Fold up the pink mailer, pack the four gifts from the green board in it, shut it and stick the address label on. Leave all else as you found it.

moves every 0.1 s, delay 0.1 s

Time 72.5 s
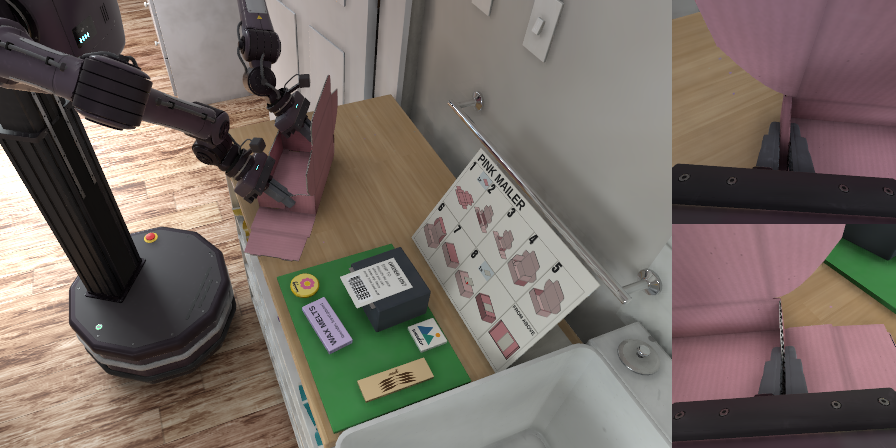C547 R475712462575564486481501402002e417609416 L490710512565575488481501402008e439622591

L499518500
R498505500500499500500 L499523501
L499526501501500501500
L499527501501500501506
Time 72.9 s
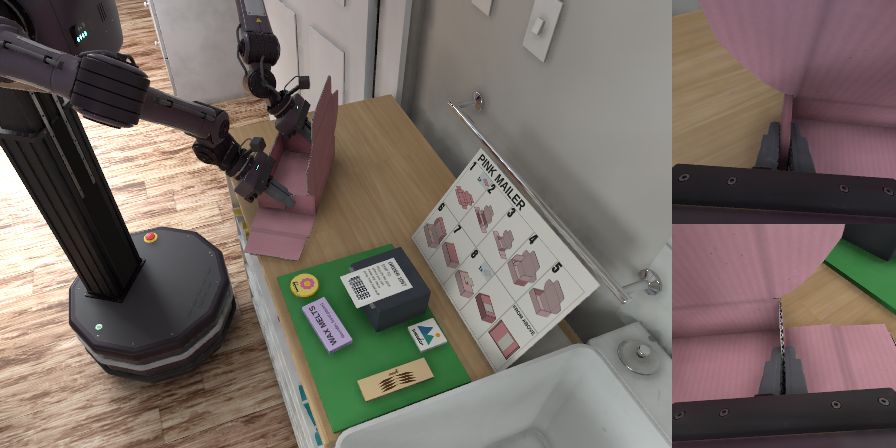C547 R475712462575564486481500402002e417609417 L490712512566574487482499402009e439623591

L499525501
L499523501
hold
hold
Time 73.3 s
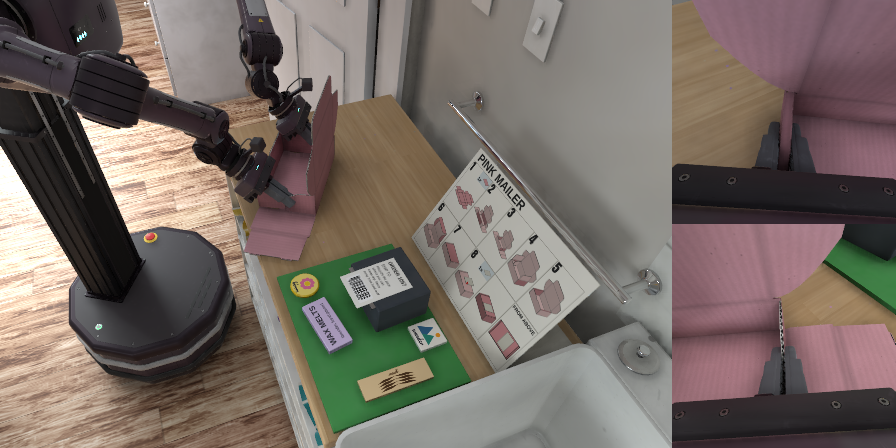C547 R475712462575564486481500402002e417609417 L490713512563577488482499402010e439624590

hold
hold
L499516500
L499511500e502499496
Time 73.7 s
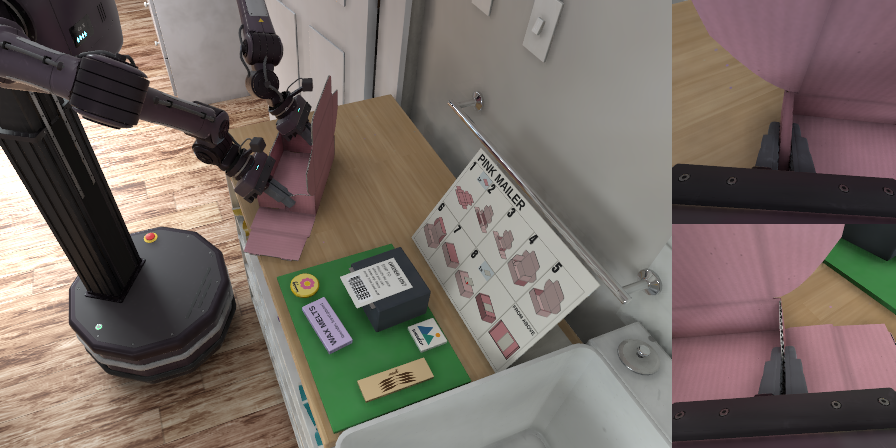C547 R475712462575564486481500402002e417609417 L490713512563577488482499402009e439624590

L499507500
L499504500
L500503500
hold
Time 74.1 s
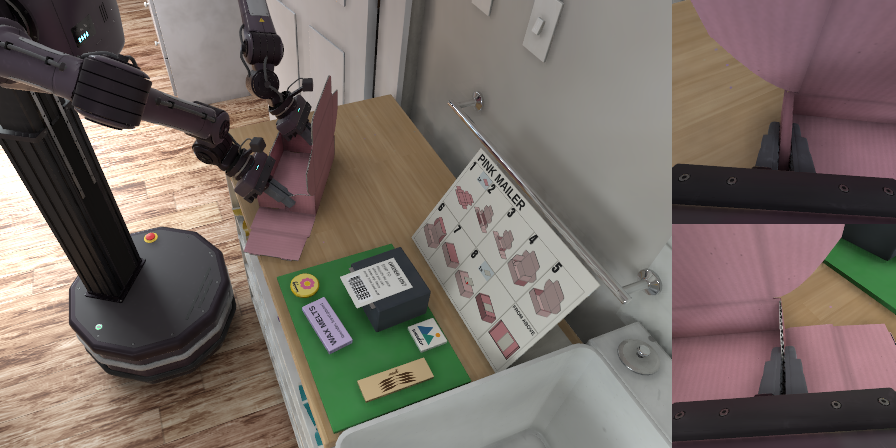C547 R475712462575564486481500402002e417609417 L490713513563577488482499402009e439623590

hold
R498505499500499500515
R498505499500499500507
L500503500
hold
R497492500500500503500e494502489
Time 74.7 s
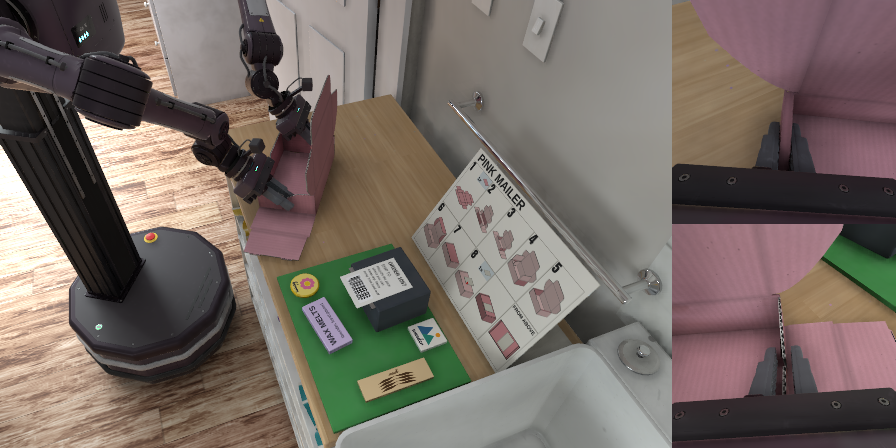C547 R474713462575565486481501402017e417609417 L490713513563577488482499402009e439623591

R493474499501501508500e486499475
R492465492502501512500e483490471 L500503499
R493472480503501517500 L500501500
R495485469504501520500 L500501502
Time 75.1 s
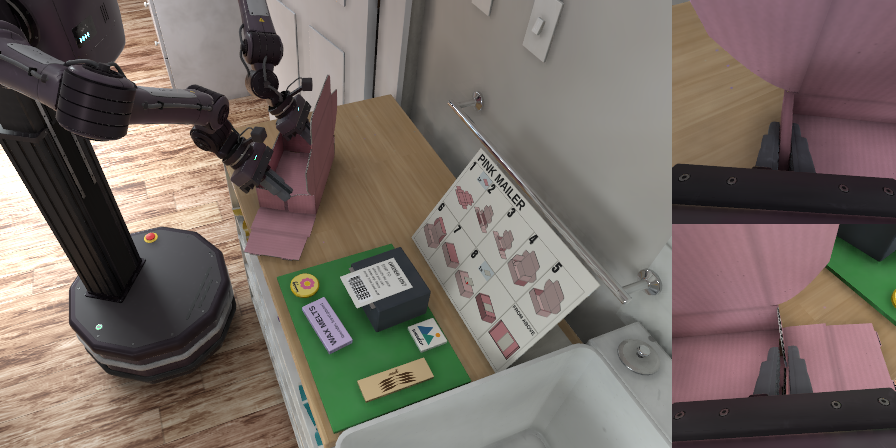C547 R472704461567573487481500402009e412607408 L490713513563576488482499402009e439623591

R496496461504500522500 L502502506
R497505458505500523500 L502503509
R499511459505500524500 L501503511
R501517461504500524500 L500504510
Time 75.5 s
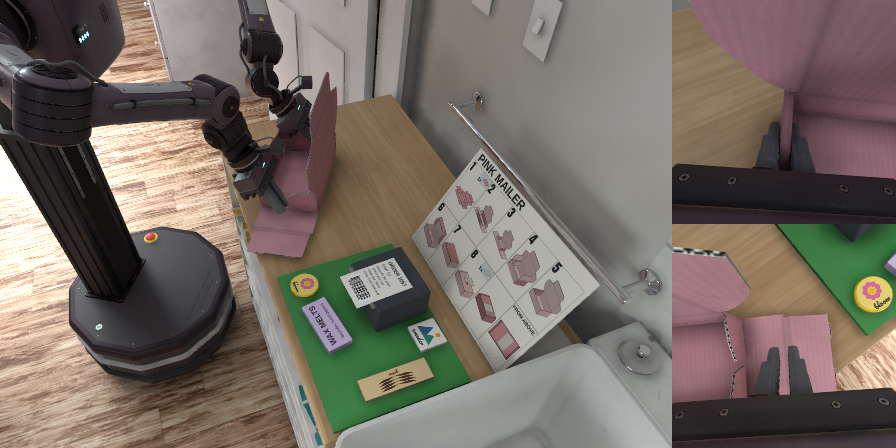C547 R471702445540591492480500402009e403602398 L491712514565575488483499402009e439622592

R502524463504500523500 L499506507
R503527470504500519500 L498507504
R503527479503500514500 L498507503
R501520488502500509500
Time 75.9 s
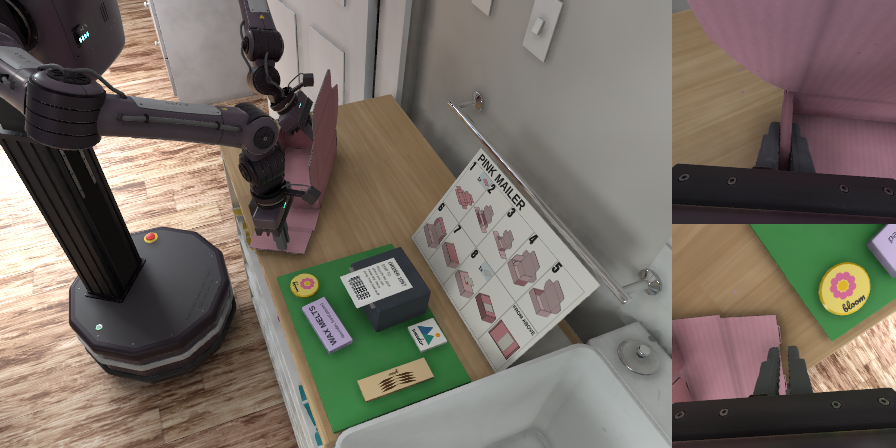C547 R472712429508600498480500402009e407606402 L491712516564576488483499401009e438621594

R500509496
hold
hold
hold
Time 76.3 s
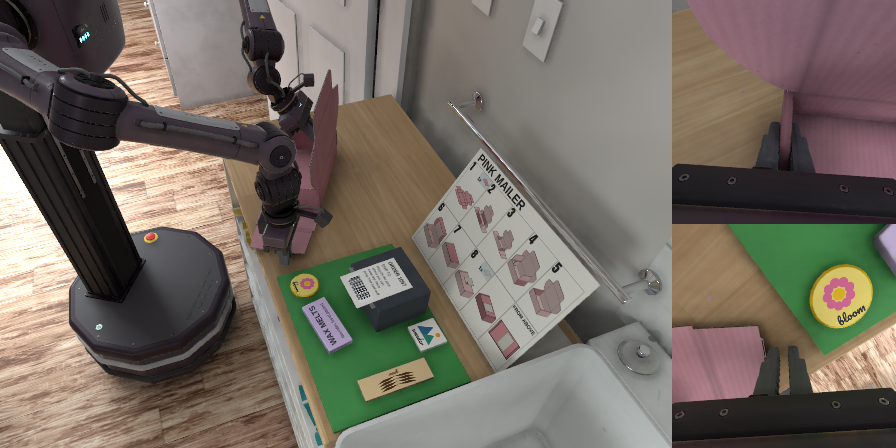C547 R472717425500600501480501402009e410609406 L491712516564576488483499401009e438622594

hold
R503504497499500500500 L498506502502502497500
R506507495499499500500 L498506502503502497500
R504505497 L498506502502501497500
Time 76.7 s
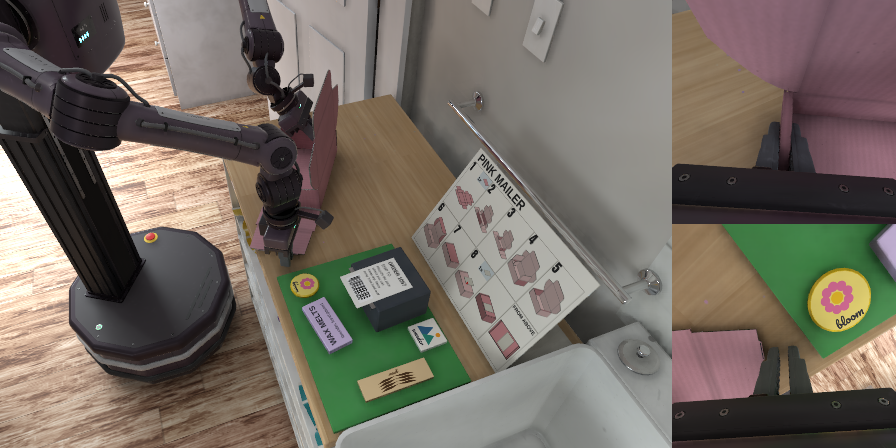C547 R473718424500600500480500402009e411610407 L491712516564576489483500402009e438622593

R501501500
hold
hold
hold
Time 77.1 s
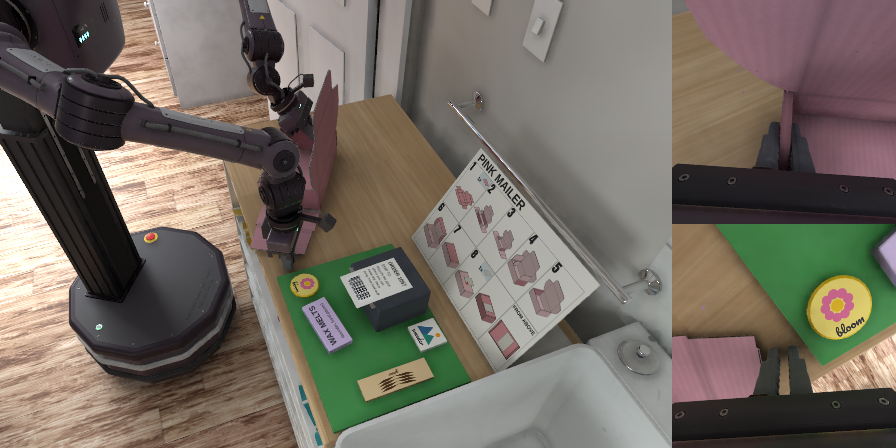C547 R474719424500600500481500402009e412611408 L491712516564576489482501402009e438622593

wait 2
R498499501
hold
R499499500
hold
R500500501
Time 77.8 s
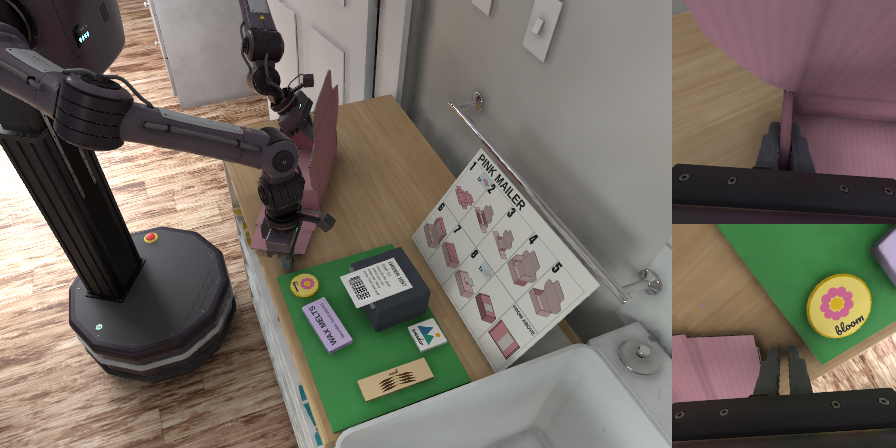C547 R474719424500600500481500402009e412611408 L491712516564576489482501402009e438622593

R501502503
R501504506
R501503508
R501501509
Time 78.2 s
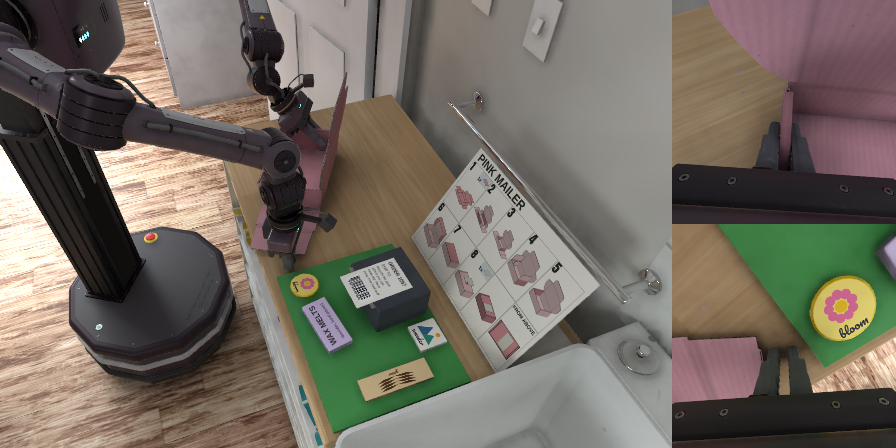C547 R474720425500600500481500402008e412612409 L491712516564576489482501402009e438622593

R500499508
R500495505
R499490504
R499485506
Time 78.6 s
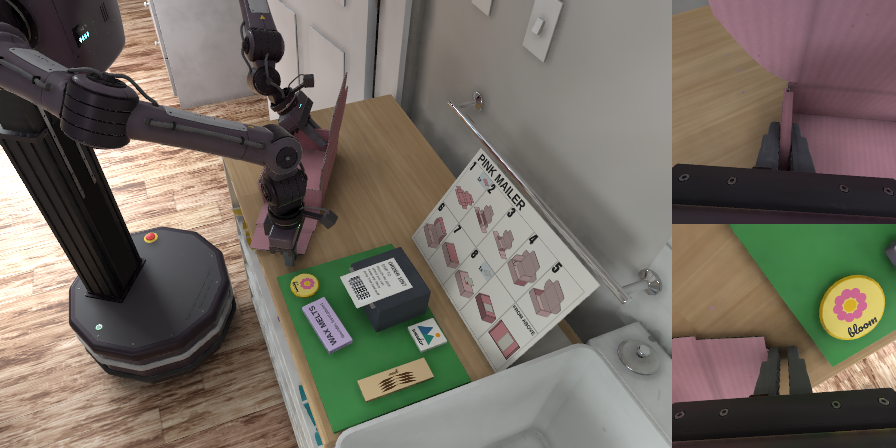C547 R475719426500600499481499402008e413611410 L491713516564576490483501402009e438622593

R500482508
R501481511e503488504
R502481514 L498506502501501497500
R502481517
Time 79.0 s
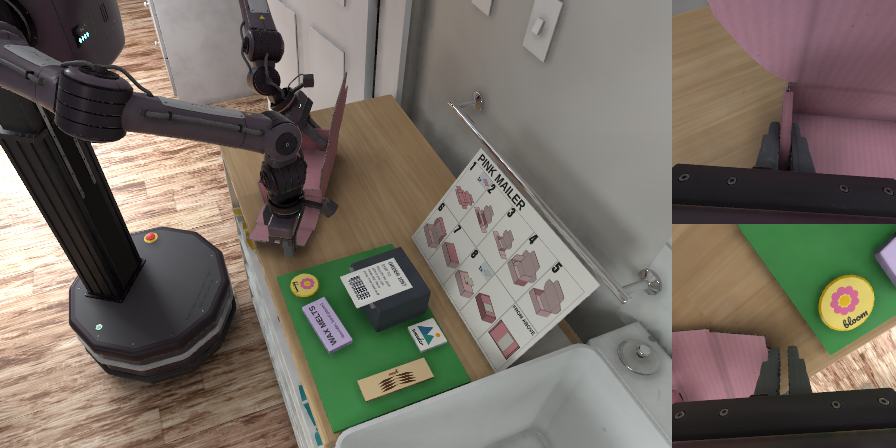C547 R475713428500600499481499402008e412607409 L491713516564576490483501402009e438622593

R502484520
R502487522
R503490523
R503492520501500499500 L498505500
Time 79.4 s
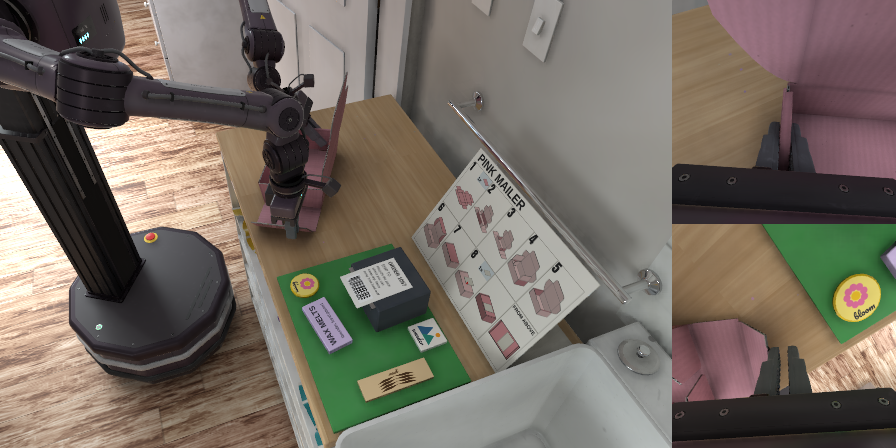C547 R476705435500600499481499402008e414603411 L491713517564576490483501401009e438622593

R500494505504500496500
R496496486507500493500
R494508473510500491500
R493521469512501491500
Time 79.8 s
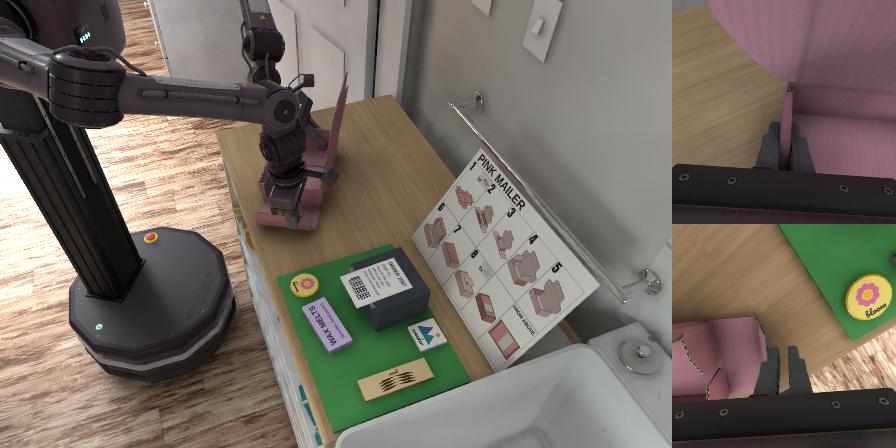C547 R477703437505600504481505402009e410602406 L491713517564576490483501401009e438622593

R495532475512502490500
R497534487512502489500
R500519505512502489500
R503499519512503489500
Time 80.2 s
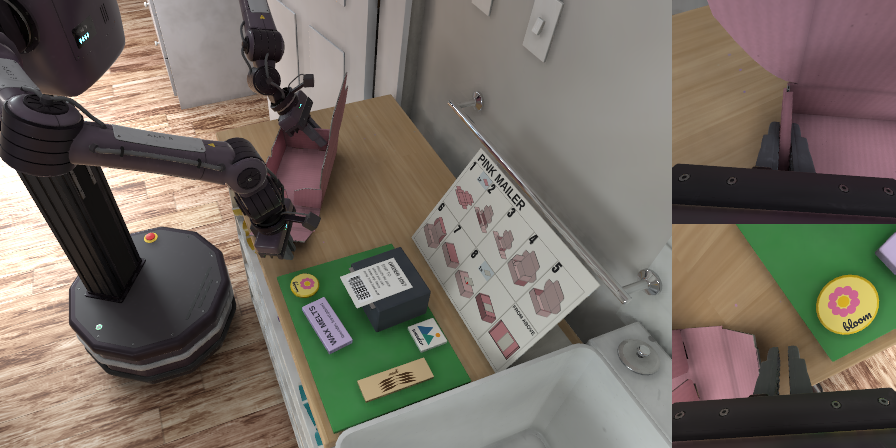C547 R475715426520596522482525405009e398611393 L491713517564576490482501402009e438622593

R504485526512503489500
R503479526512503490500
R504479526512503491500
R504482524511503493500
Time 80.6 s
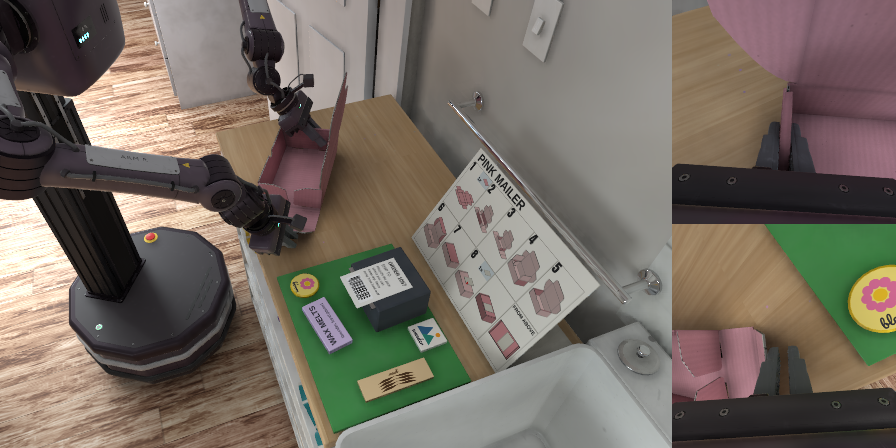C547 R476711435536586537483545412009e389614387 L491713517564576490482501402009e438622593

R504484523511502494500e494502497
R504486522510501495500
R502492514506501498500
hold
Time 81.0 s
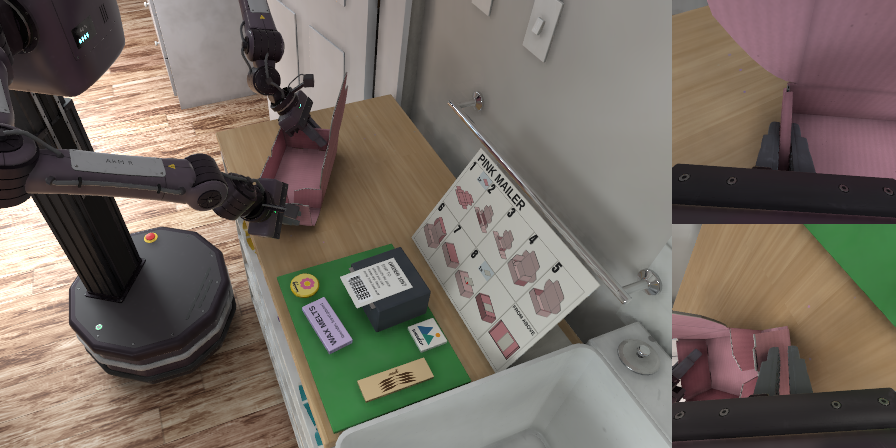C547 R478704445546575548485560421008e385615385 L491713517564576490483501402009e438622593

hold
R500500502
R500500502500500500540
R500500502500500500540
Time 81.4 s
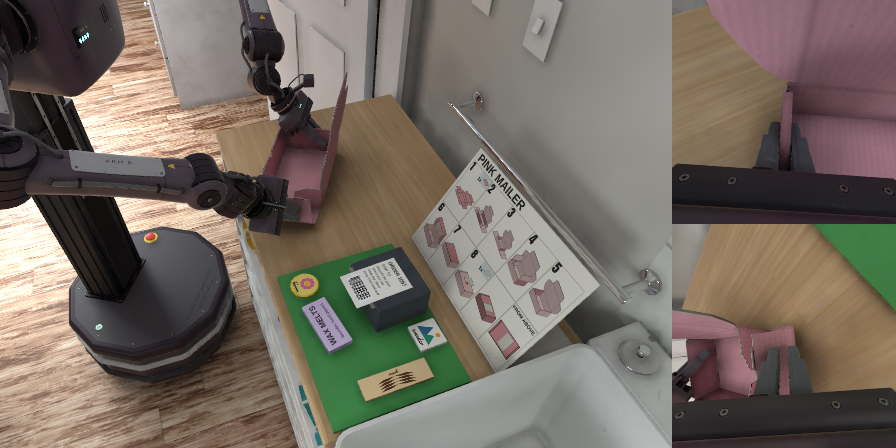C547 R478703446546574549485561422009e385616385 L491713517564576490483502402009e438622593

R499500501500500500540
R499500501500500500540
R500500501500500500530
hold
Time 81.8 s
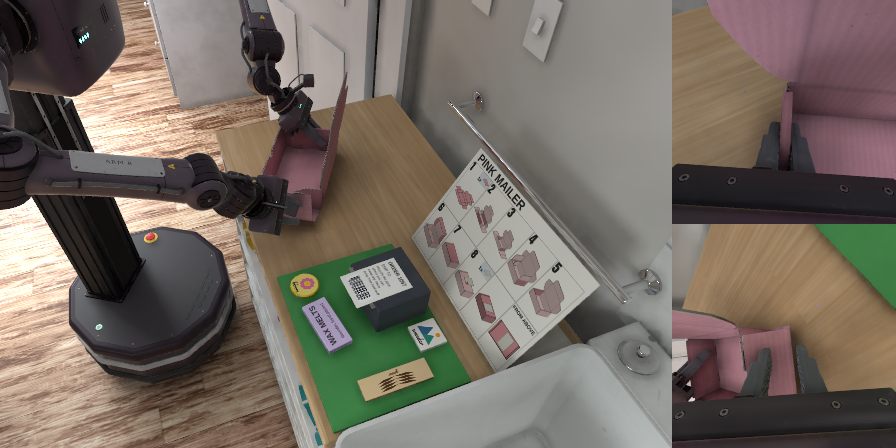C547 R478703446546574549485561423034e385616385 L491713517564576490483502402009e438622593

R500499501
hold
R500500504500500499500
R504504515501503495500
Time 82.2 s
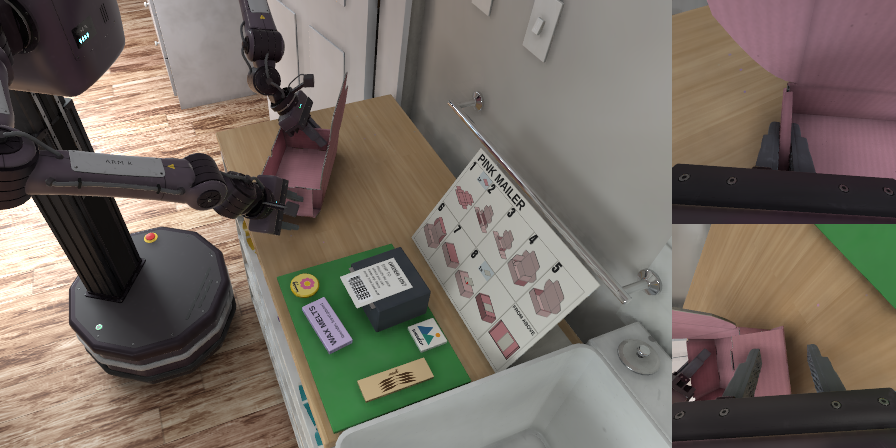C547 R478703446546574550485561423049e385616385 L491713517564576490483502402009e438622593

R507507527501506491500
R507504530499508489500
R506498527496509488500
R505494525493509489500
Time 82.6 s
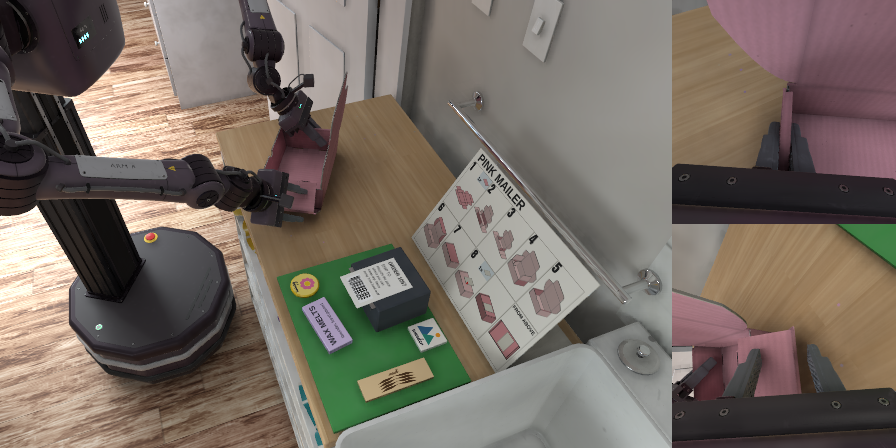C547 R481705455558568546486563424050e386620386 L491713517564576490483502402009e438622593

R505493525490508491500
R505494523487506494500
R504497520484503497500
R503500514483501500500
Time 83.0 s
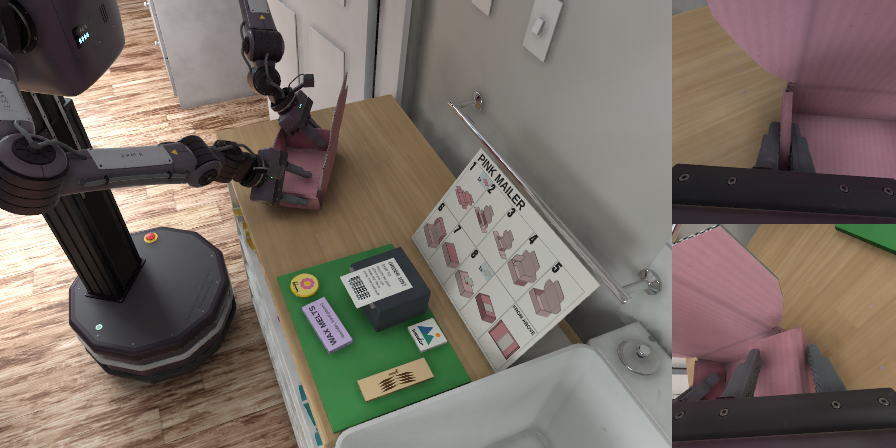C547 R483702465571564529485554417050e391624390 L491713517564576490483502402009e438622593

R502502507482501503500e525494519
R501504502482500504500e524496522
R500505501481500503500e523498522
R500507501481500503500
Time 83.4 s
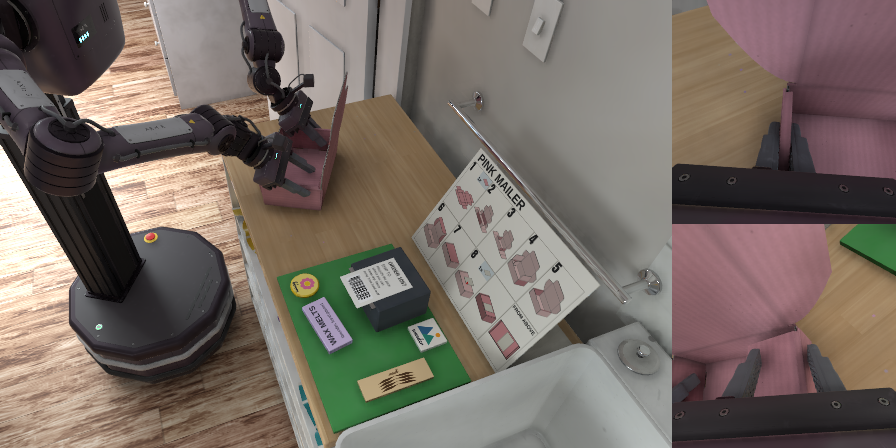C547 R484703469570571510483530406050e402622398 L491713517564576490483501402009e438622593

R500506502482500503500
R500508501486500503500
R499509500490500502500
R499506499494501501500
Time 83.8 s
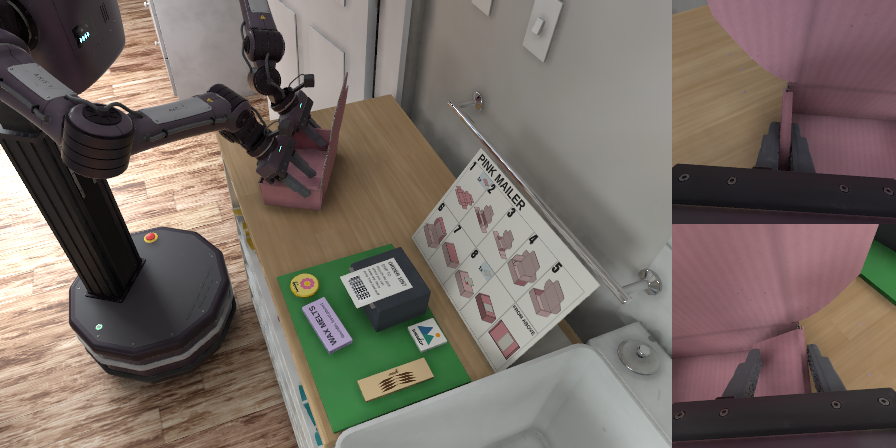C547 R485706470567574492483505402050e410624408 L491713517564576490483501402009e438622593

R499503500
hold
hold
R499504496500500501460
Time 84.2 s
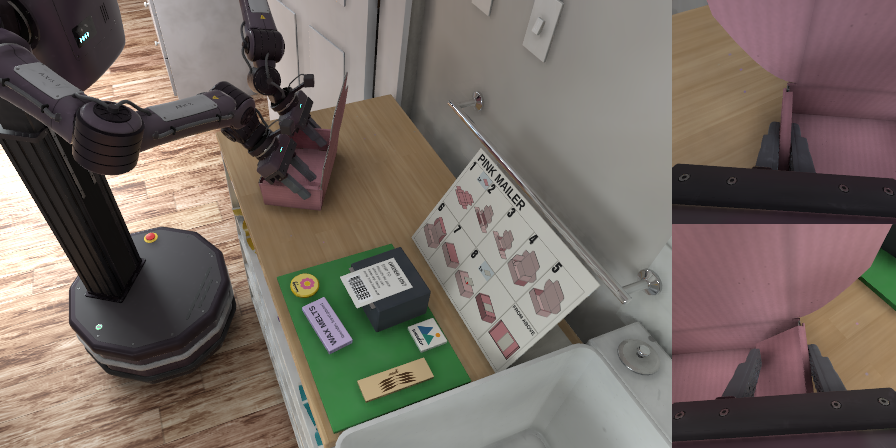C547 R484708470566574488482500402050e411625411 L491713517564576490483501402009e438622593

R498508493500500500460
R498509492500500500460
R498507493
R498504493500500500460
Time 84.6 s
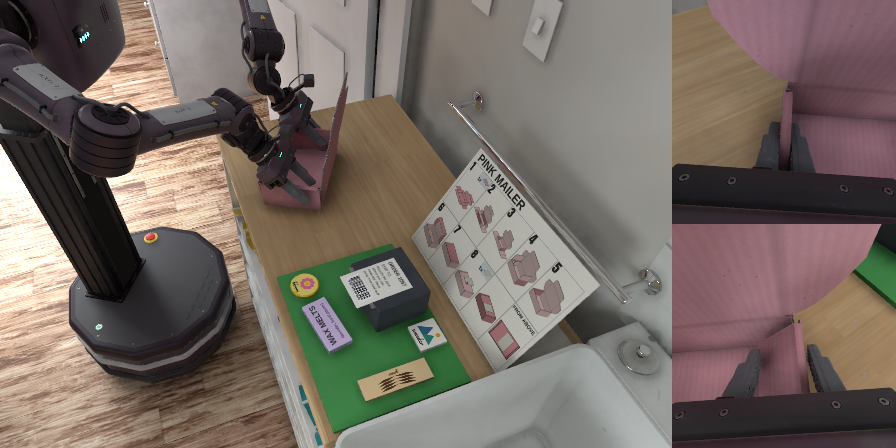C547 R484710468566574488482500402045e410625410 L491713517564576490482501402009e438622593

R499501494500500500490
R499500498500500500491
R500499501500500500495
hold
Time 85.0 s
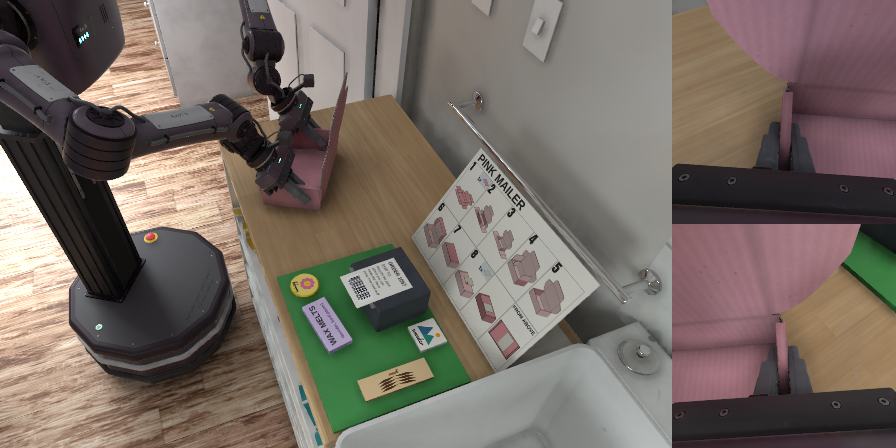C547 R483711465566574488482500402009e409625408 L491713517564576489482501402009e438622593

R500498501
hold
hold
hold
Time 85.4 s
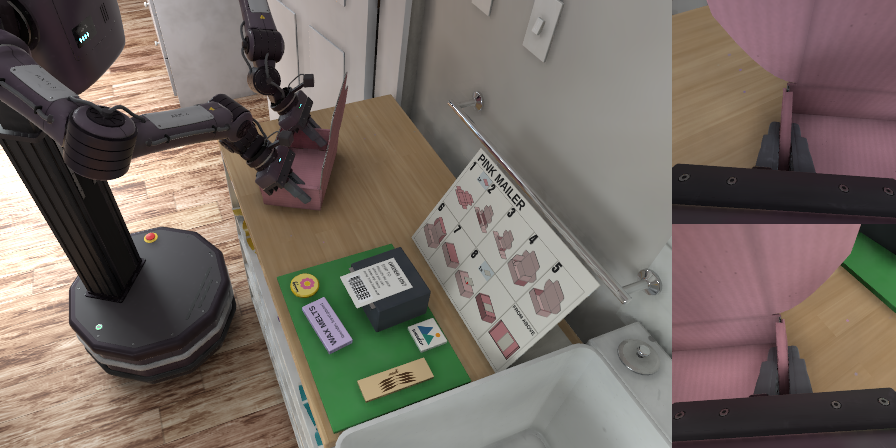C547 R484711465566574488482500402008e409625408 L491713517564576489482501402009e438622593

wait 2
R499505501500500500506
R499511501
R499516500
R498521500
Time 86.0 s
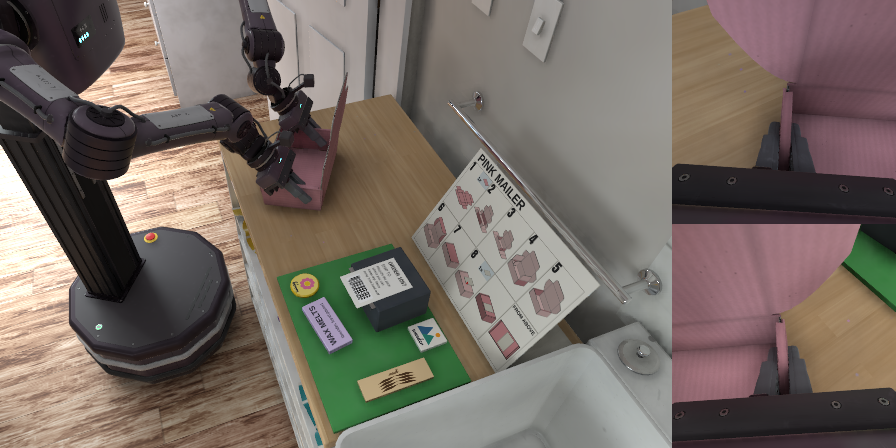C547 R484711465565575488483500402008e409625408 L491713517564577490483501402009e438622593

R498522500
R497524499499501499506
R498523499
R498522499
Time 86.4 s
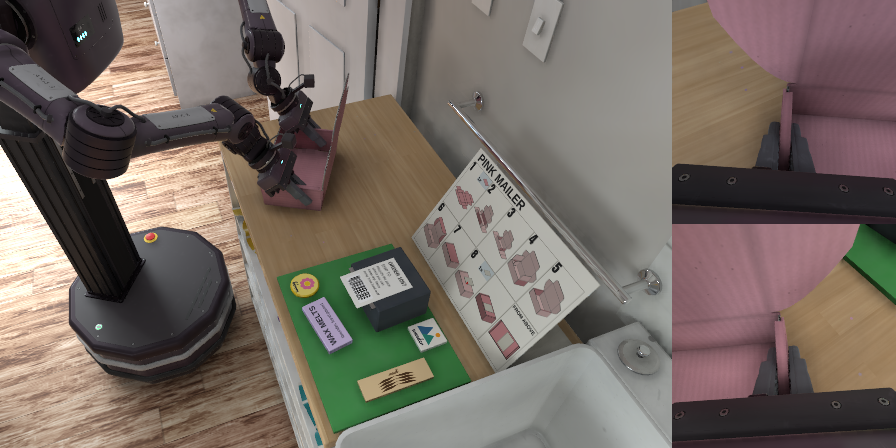C547 R484713465564576489483500402010e410626409 L491713517563577491483502401009e438622592

hold
hold
hold
hold
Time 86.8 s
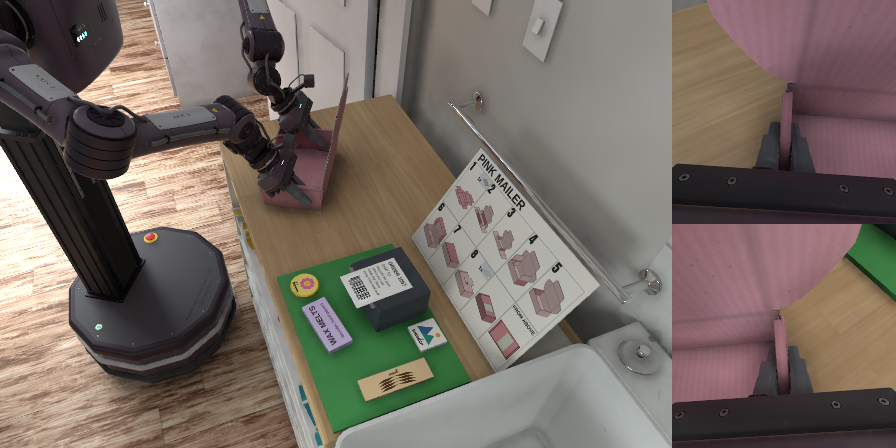C547 R484713465563577489483500402009e410626409 L491713517563577491483502401009e438622592

R498515499
R499510499
R499505500
R499502500
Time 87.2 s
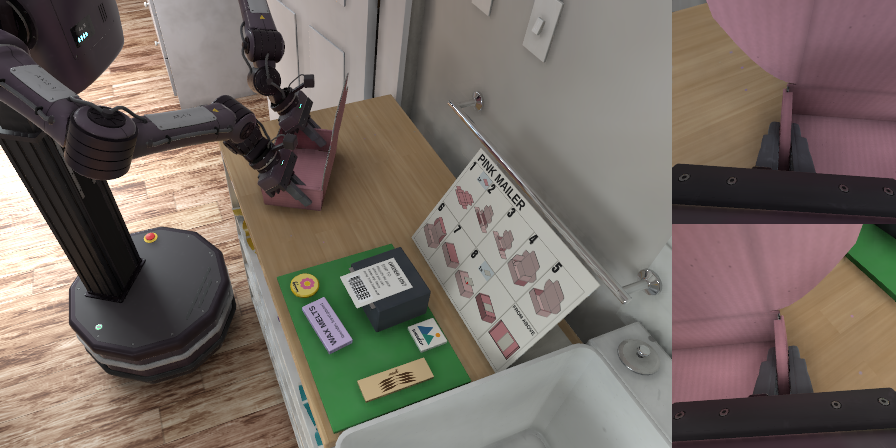C547 R484714465563577489483500402009e410626409 L491713517563577491483502401009e438622593

R499502500
hold
hold
R499503500499500496540 L499505499501502497525
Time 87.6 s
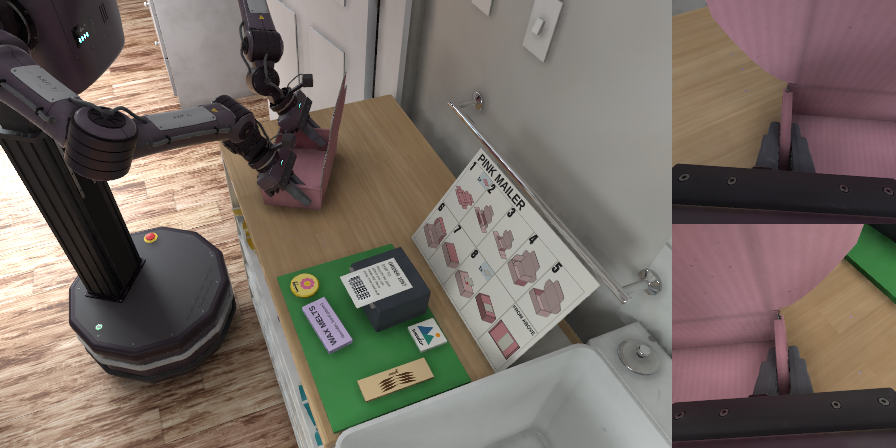C547 R484713465564576489482500402009e410626409 L491713517565576490483502401009e438622593

R499503500499500496540
R499504500499500497540
R500504500499500497540
R499505500499500497538
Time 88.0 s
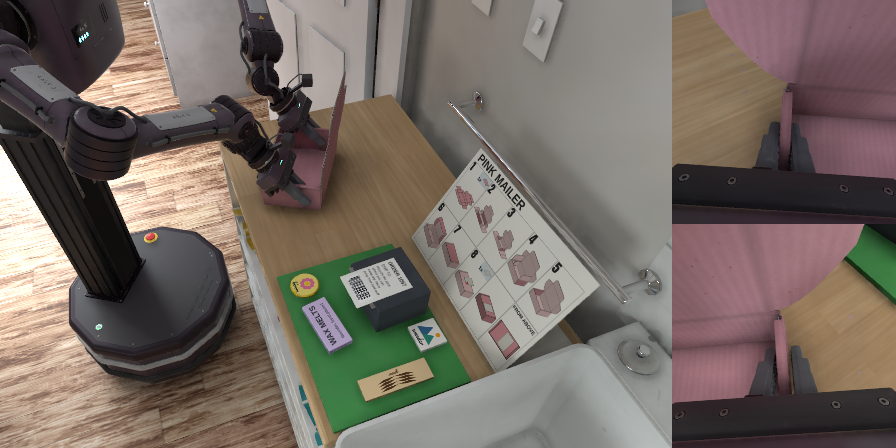C547 R484713465564576489482500402022e409626409 L491713517565575490483502401013e438622593

L498505499500501498500
hold
hold
L498506500
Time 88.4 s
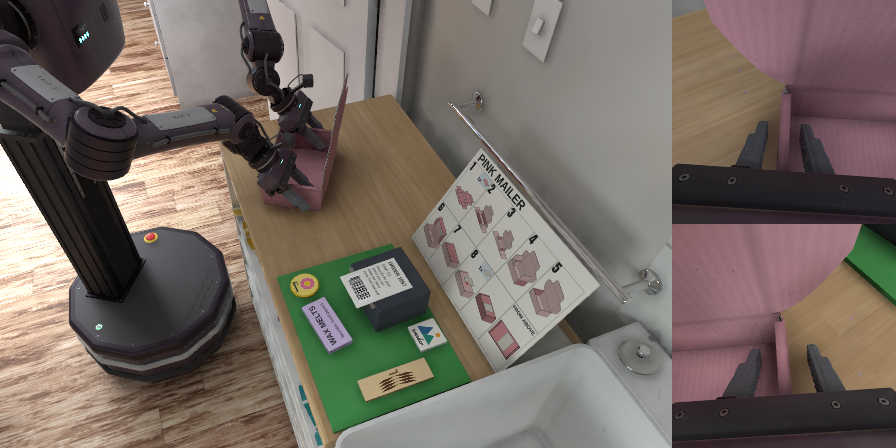C547 R484713465564576489482500402049e409626409 L491713517565575490482502402034e438622593

hold
hold
R498505500e494513497
Re486525493
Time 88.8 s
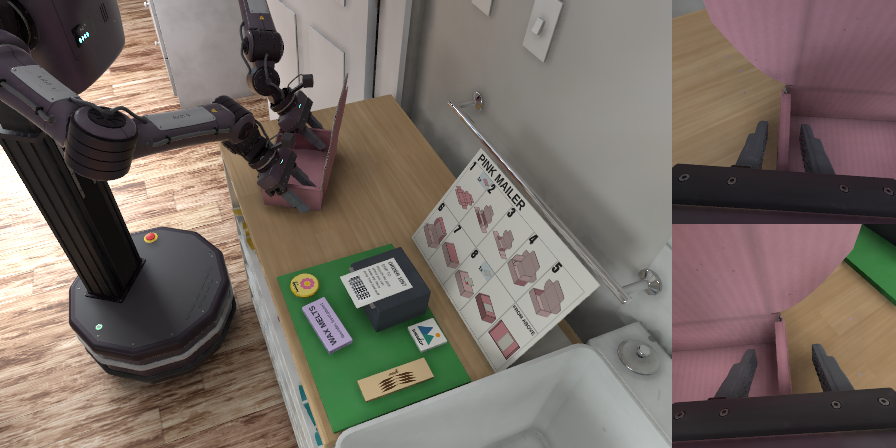C547 R484713465564576489482500402060e409626409 L491713517565575490482502402034e438622593

Re481532493
Re479533495
Re479531497
Re480529499
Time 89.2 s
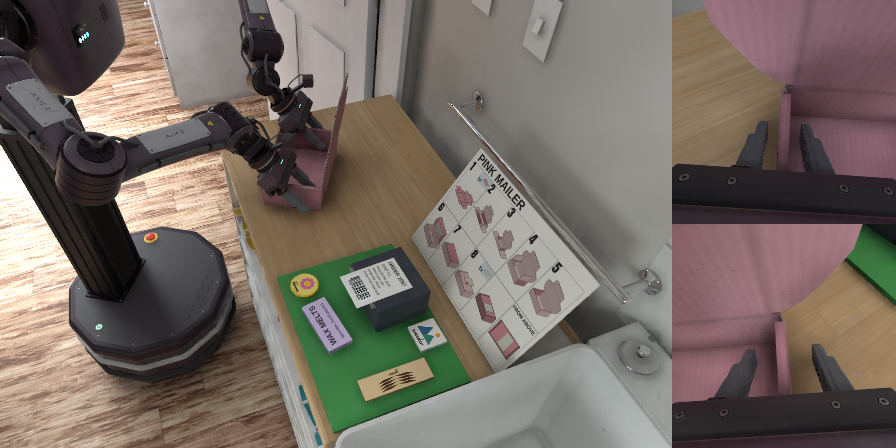C547 R484713465564576489483500401060e402638406 L491713517565575490482502402034e438622593

Re480528501
Re480526503
Re480523504
Re481522505
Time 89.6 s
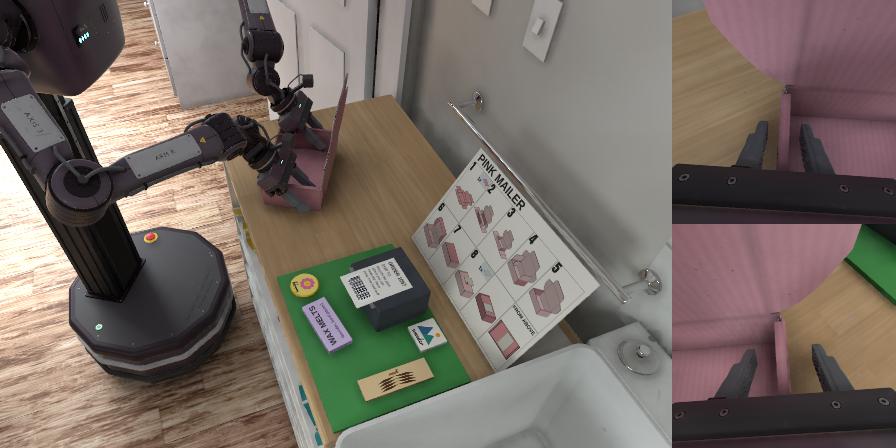C547 R484713465564576489483500401060e392651406 L491713517565575490482502402034e438622593

Re482520507
Re483519508
Re484517509
Re485516510
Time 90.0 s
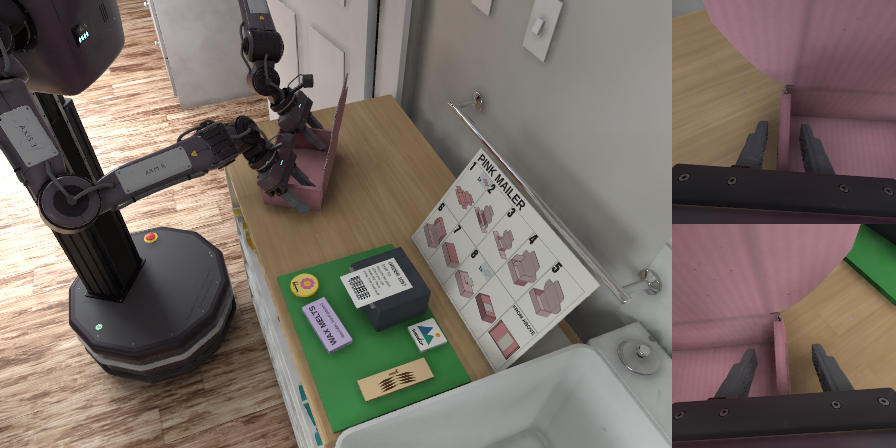C547 R484713465564576489483500401060e383661410 L491713517565575490482502402034e438622593

Re486514511
R498504501e487513512 L497505500
R491491502499501500500e486512510 L491491503500500500500
R480473504500500503500e484512510 L481472506500500503500
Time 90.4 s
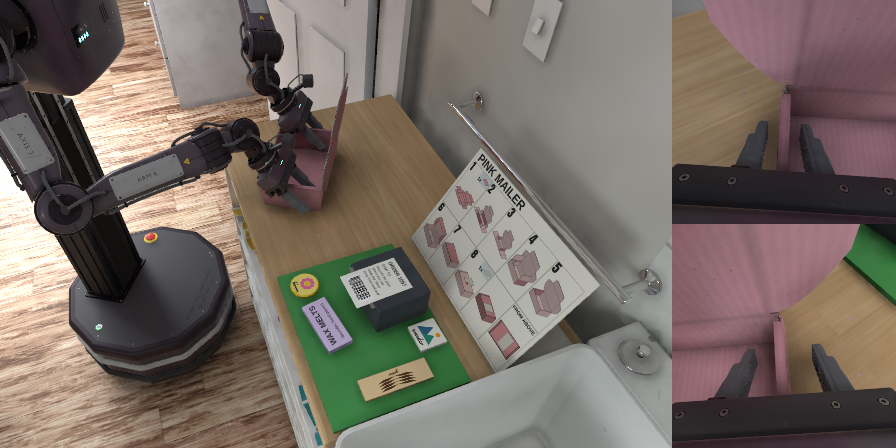C547 R484713465564576489483500401060e376669417 L491713517565575490482502402034e438622593

R475461499502501507500 L481459513501502505500
R471465490504503513500 L484460521504506509500
R473478478506507520500 L491468529507510512500
R476493467507510527500e506509574 L499476535510514514500
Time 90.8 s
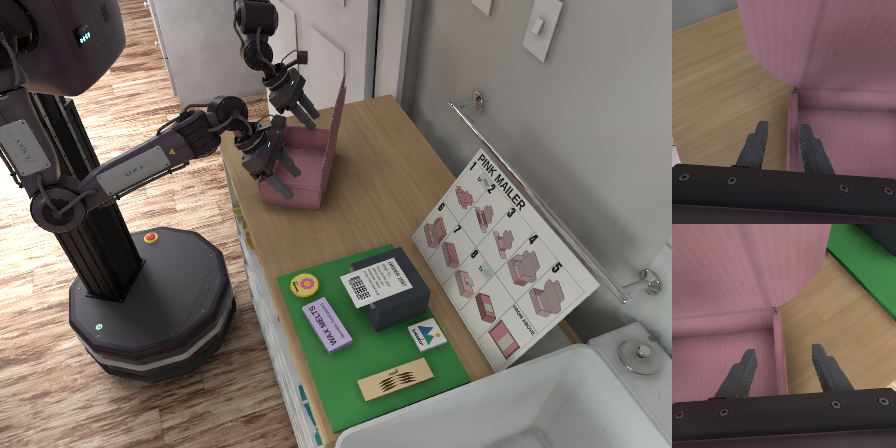C547 R474700464554584491481502402060e367678430 L485698522557581489478503403034e435616602

R480502463508510531500e526496556 L505480537512517516500
R490501465508509531500e545485530 L510480535513519518500
R503495465506509527500e553478505 L512480528512521518500
R519485462503510515500 L511484515509525513500
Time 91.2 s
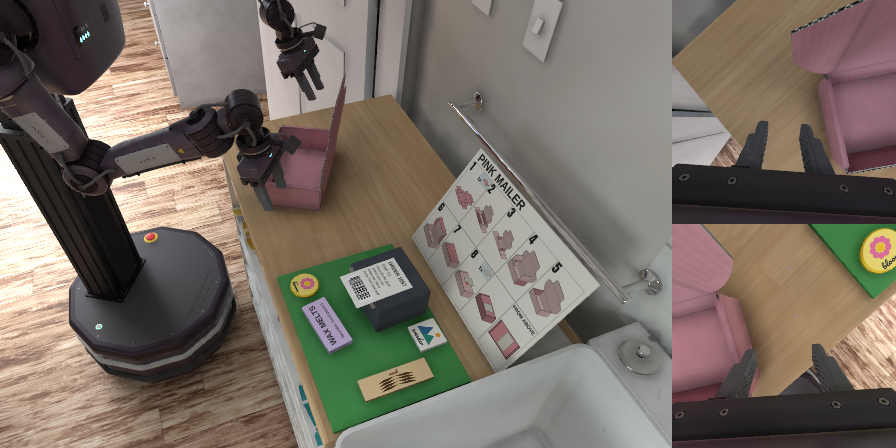C547 R467698450514599498467502406060e376678455 L487689538535593493454511412034e431607607

R530479460501511505500 L510489504506528508500
R533478459500511501500 L511491500504529506500
R535480459499511499500 L512492497504530505500e512488480
R537485458499511499500 L515493494504530505500e514481473
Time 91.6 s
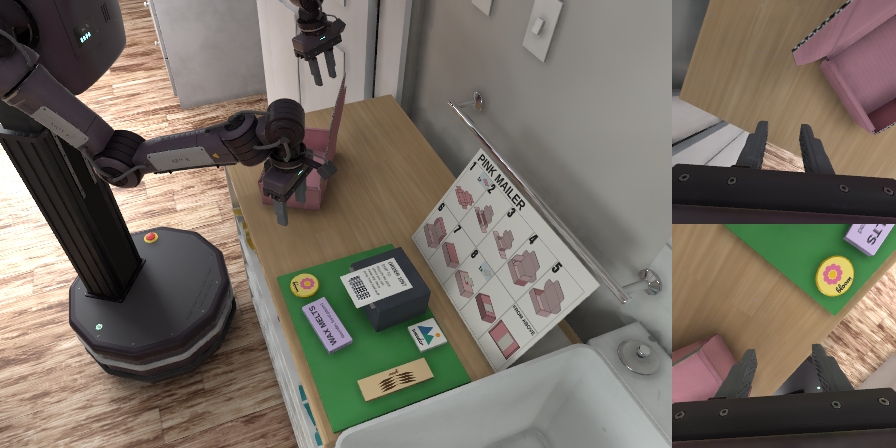C547 R478690433499600501452500412060e395667448 L493683542518598492421509439034e434602603

R537490457500510499500 L516493493503529505500e515484469
R536494457500509499500 L516493492503528505500e515488465
R532495462499508499500 L515493492503528505500e515486459
R518497477499505499500 L515493493503529505500e514487453
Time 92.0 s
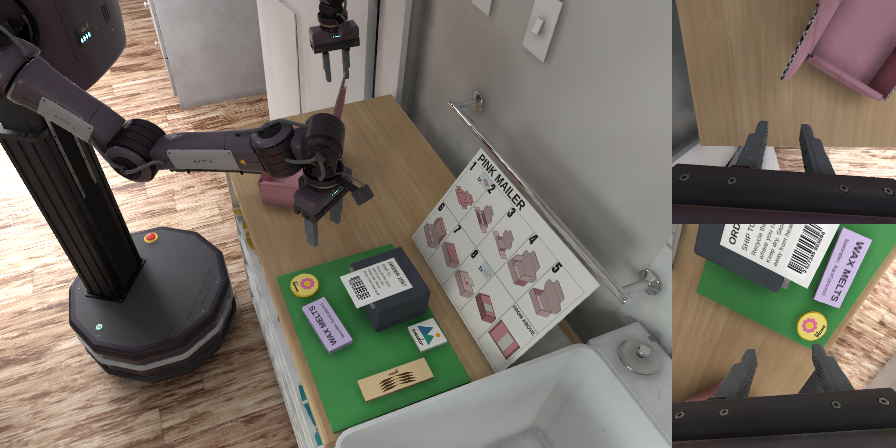C547 R495686415499600500440500420060e409651436 L500681539506599492402504480034e440595591

L515492494503527504500e513495451
R498500500 L508495496502517502500e508500466
hold
hold
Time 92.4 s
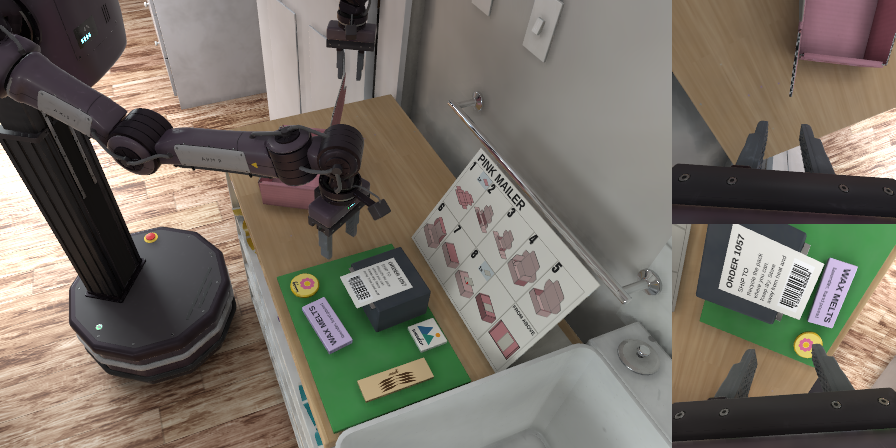C547 R500685409499600500436500423060e413644433 L507678536497600495401498516034e444591575

hold
hold
hold
hold
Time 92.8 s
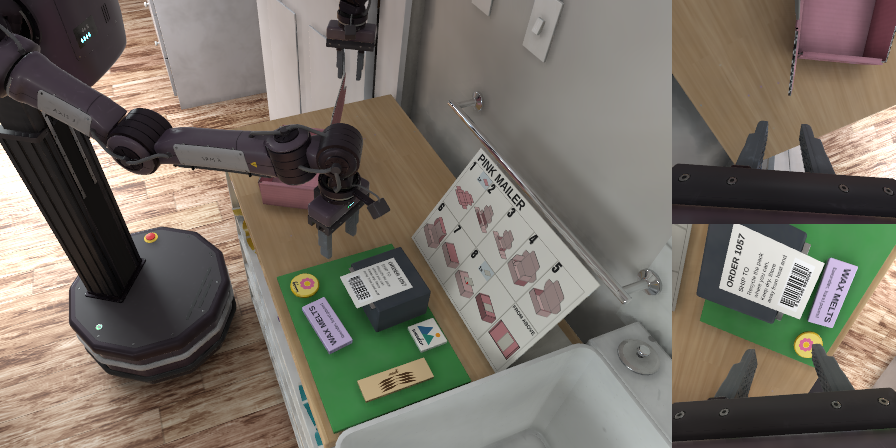C547 R500685409500600500436500423060e413644433 L507678537497600495401498516034e444591575

L497500500
hold
hold
hold
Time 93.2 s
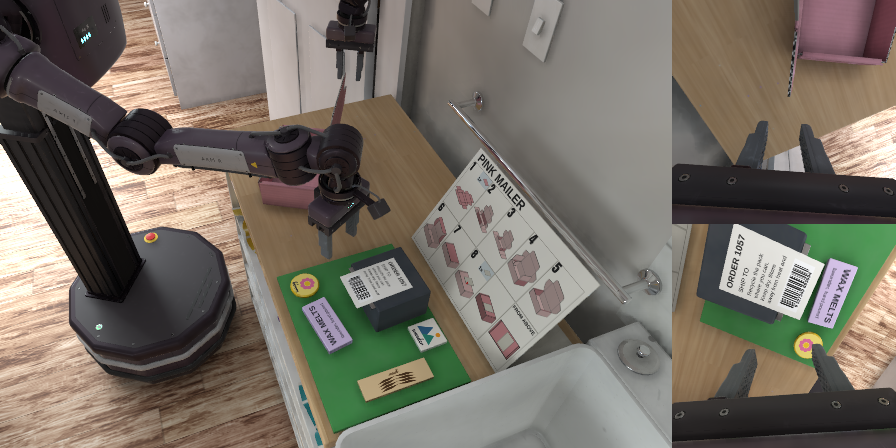C547 R500685409500600500436500423060e413644433 L507679537497600495401498516034e444591575

R480514500500500500519
R462528500500499500500
R458536500
R464536500501499500500
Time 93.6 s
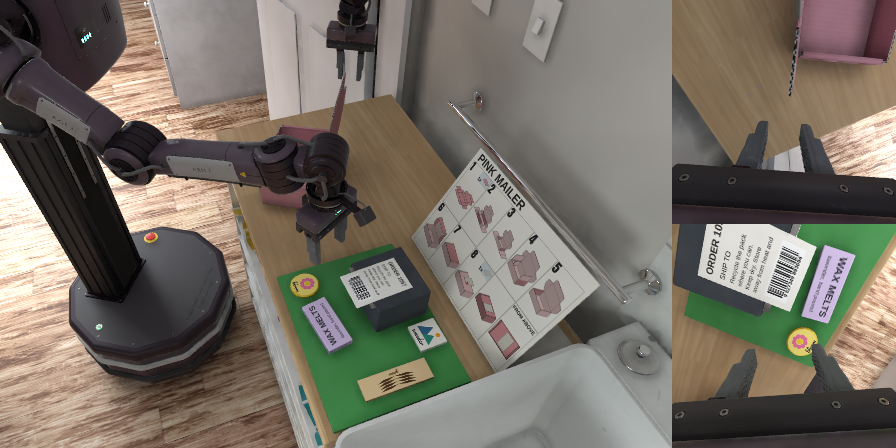C547 R493691409500600499437499423060e407654434 L507679537497600495401498516034e444591575

R477540500501499500500
R491539500
R497524500
hold
